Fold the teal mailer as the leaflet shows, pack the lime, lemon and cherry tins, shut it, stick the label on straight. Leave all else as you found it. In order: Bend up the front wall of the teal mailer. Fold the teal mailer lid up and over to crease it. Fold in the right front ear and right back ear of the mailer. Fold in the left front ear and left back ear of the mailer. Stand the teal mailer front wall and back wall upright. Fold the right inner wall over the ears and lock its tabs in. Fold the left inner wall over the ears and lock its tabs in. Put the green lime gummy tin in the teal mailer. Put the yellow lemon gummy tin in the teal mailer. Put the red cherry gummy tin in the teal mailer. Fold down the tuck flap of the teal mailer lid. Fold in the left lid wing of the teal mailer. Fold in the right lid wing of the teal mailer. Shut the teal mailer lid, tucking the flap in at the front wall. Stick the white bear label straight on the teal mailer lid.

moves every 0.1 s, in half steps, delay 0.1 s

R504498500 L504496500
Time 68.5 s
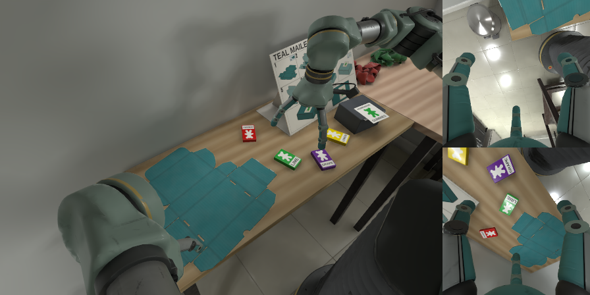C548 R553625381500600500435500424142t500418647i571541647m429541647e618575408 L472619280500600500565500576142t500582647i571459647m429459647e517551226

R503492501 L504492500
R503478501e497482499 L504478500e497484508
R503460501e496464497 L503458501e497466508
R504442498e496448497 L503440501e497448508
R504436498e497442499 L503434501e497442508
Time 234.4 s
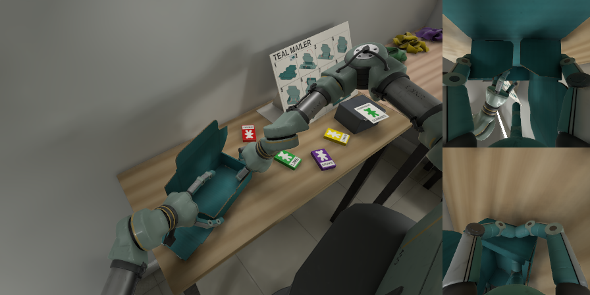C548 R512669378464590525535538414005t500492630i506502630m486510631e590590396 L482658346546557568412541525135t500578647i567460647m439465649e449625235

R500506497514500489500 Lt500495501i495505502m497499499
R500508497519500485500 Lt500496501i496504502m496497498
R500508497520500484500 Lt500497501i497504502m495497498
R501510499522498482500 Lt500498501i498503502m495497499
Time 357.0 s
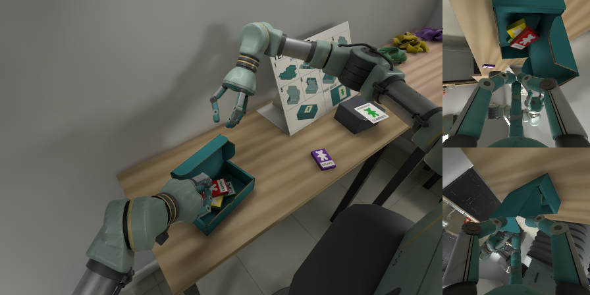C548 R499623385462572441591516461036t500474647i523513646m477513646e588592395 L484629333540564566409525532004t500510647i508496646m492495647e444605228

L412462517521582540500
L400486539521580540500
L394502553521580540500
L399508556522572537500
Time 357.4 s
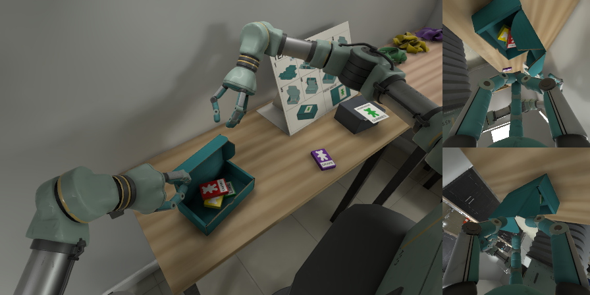C548 R500623386462572442591517462036t500474647i523513646m477513646e588592395 L474622333550567555424505564003t500509647i508496646m492495647e443598234

L429506542516552526500
L464502523509530516500
hold
L499498499
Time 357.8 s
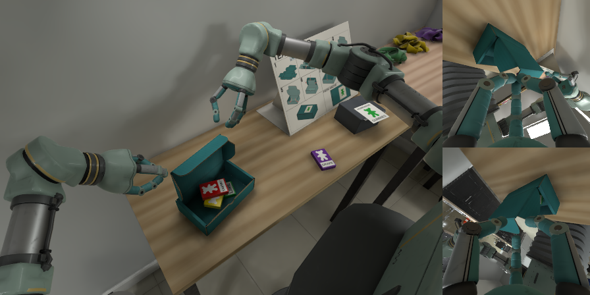C548 R499624386462572442591516462036t500474647i523513646m477513646e588592395 L459623341556571542453486587003t500509647i508496646m492495647e445593248

hold
hold
hold
hold
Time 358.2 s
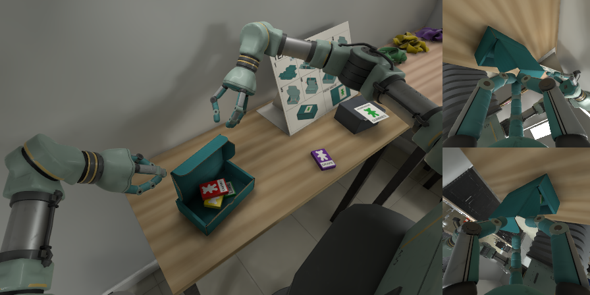C548 R500623386462572442591517462036t500474647i523513646m477513646e588592395 L458623341556572541455484588003t500509647i508496646m492495647e445593249

hold
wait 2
R503498497 L504496499
hold
hold
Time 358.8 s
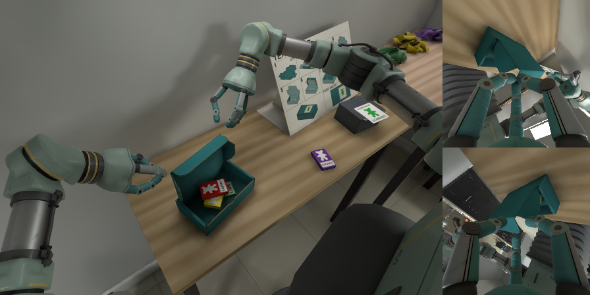C548 R500623386462572442591517462036t500474647i523513646m477513646e588592395 L458623341556572541455484588003t500509647i508496646m492495647e445593249

hold
hold
R499506482 L518508505t500505500i504497500m496498500
R494516464499500499500 L535518511t500513500i511493500m489494500
R490524452 L549526517t500516500i514492500m486492500
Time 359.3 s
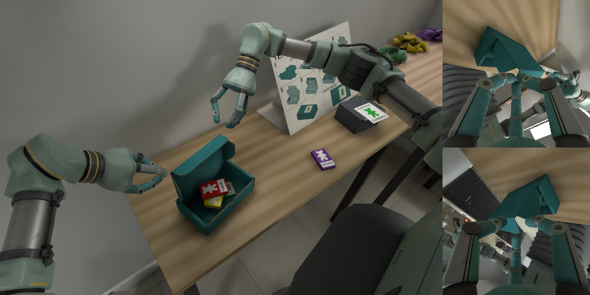C548 R499624385462572442591517462036t500474647i523513646m477513646e588592396 L459624341556572541455484588008t500512647i510494646m490494647e445593249

R487526449 L550526518
R487524454 L546524517
R491520459501500501500 L539520512
R502514465508500509500 L534514501507500507500
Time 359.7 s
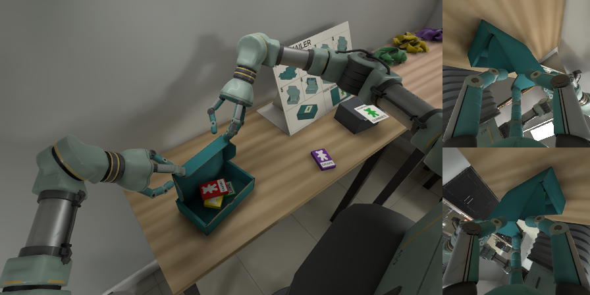C548 R497628378463572441591516462036t500474647i523513646m477513646e588595395 L466628344556572541455484588036t500526647i522487646m478487647e445596251

R517510465516500517500 L534512487516500517500m499499500
R534512463527500529500 L541512470529500531500
R545516455537500539500 L548516458538500541500
R551522449545500548500 L554522452545500548500
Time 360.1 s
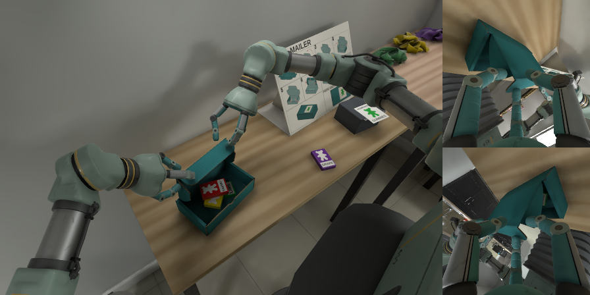C548 R499631373456573448589527464037t500474647i524514646m477513646e593599396 L471631343548573548457472586038t500526647i523487646m476487647e445599247

R554528446548500554500 L557528449548500551500
R554536449549500555500 L557536449551502554500
R552542451549498555500i499500500 L554542452551502554500m501499500
R545544455547498552500 L549544456549502550500
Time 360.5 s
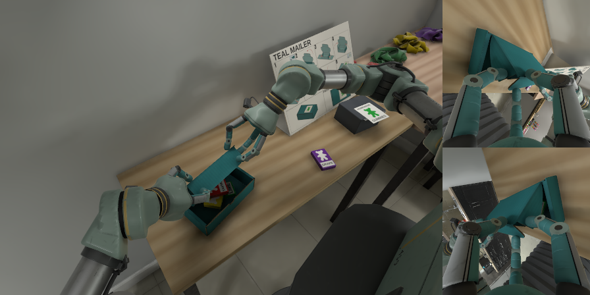C548 R507636366436570467577559474037t500473647i523513646m477513646e611605398 L478636336528570566469441575038t500527647i523487646m476487647e444603231

R537540460541498547500 L542540466544502544500
R525528471527498532500 L530528477530502529500
Lt500499499
Ri498499500 Li498500500
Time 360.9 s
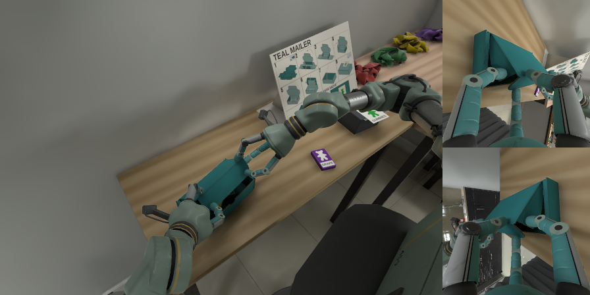C548 R512642361421558480561579489038t500473647i524514647m477513646e624613395 L484642331514558580485422560039t500527647i524487647m477486647e446612221

Lm500501500
L501498499501500501500
Ri497499500 Lt500499500i497500500
Lm501500500
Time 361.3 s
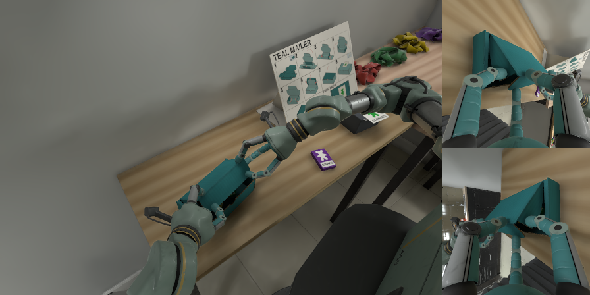C548 R512642361420557481560580491037t500473647i524513647m477513646e625614395 L484642331514557581486420559038t500527646i524487647m477487647e446613220

hold
hold
R507496504510488493500i498500499 L488472484t500503500i501498499m497497500
R511494509519478485500 L471448475496498498500t500513500i510493499m488492500
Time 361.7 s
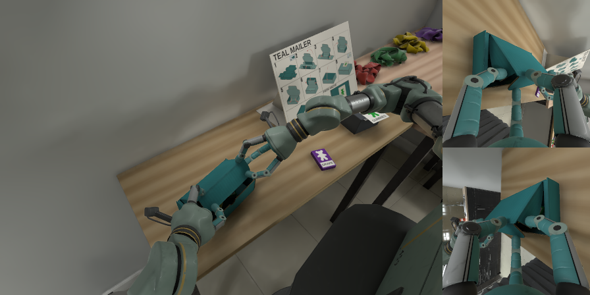C548 R512642361420558481560580491037t500473647i523513647m477513646e625614395 L484642331513557581486420559038t500527646i523486647m477487647e446613220

R511494509519478485500m500501501 L455430490483488494500t500522500i519488499m482489500
R508494506t500502499i500500499 L448434521466476488500t500525500i523487500m478488500
R504498502i501500500 L454456568447464479500t500525500i524487500m477487500e482416632
Rt500502499m501501500 L463478601433454473500t500520500i519490500m481490500e496416691
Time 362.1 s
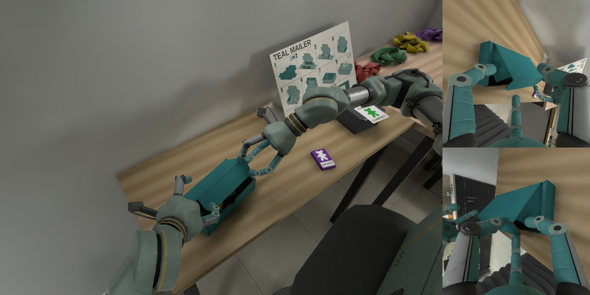C548 R513641362426564478565576503037t500473647i521513646m476513647e624609396 L478634329511562578482425563078t500548647i540476647m460477647e445606220

L471492621426450471500e512412714
L475498622424448472500m495497499
Rt500502500m502501499 L480500613431452474500
L481502600438456478500
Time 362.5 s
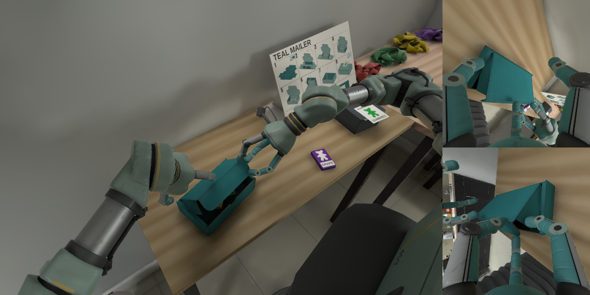C548 R514642362427565478565575504037t500473646i522513646m476513647e624608396 L472633348506588548451461578119t500568647i558466647m442466647e445593249

Rt500503500 L482506591445460480500
L489526587452464482500
L497556588461470485500
L509586579472478491500
